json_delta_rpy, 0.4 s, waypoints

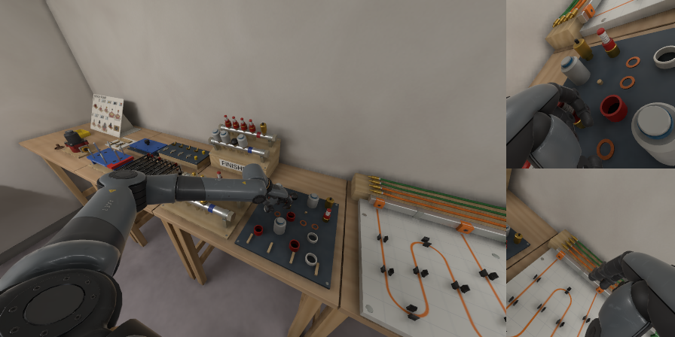R 401 -365 403, -1 0 -100, 100 0 -1, 96, tips 17 -13 122, 29 106 123, 6 107 125, -18 107 121. L 613 116 28, -1 0 -100, -72 70 0, 21, tips 17 -20 108, 26 -72 109, 6 -44 75, -13 -40 67. Base. Head 22 36. Camera 131 33 578, 75 30 -58, 37 -93 0

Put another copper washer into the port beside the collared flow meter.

{"right": {"position": {"x": -0.2, "y": -0.1, "z": 0.0}}, "left": {"position": {"x": 0.0, "y": 0.9, "z": -28.8}, "rotation": {"roll": 0.0, "pitch": -0.1, "yaw": -0.1}, "thumb": {"thumb_x": 0.0, "thumb_y": 0.4, "thumb_z": 0.4}, "index": {"index_x": -0.3, "index_y": 0.5, "index_z": 0.1}, "middle": {"middle_x": 0.0, "middle_y": 0.0, "middle_z": 0.1}, "ring": {"ring_x": 0.0, "ring_y": 0.0, "ring_z": 0.1}}}
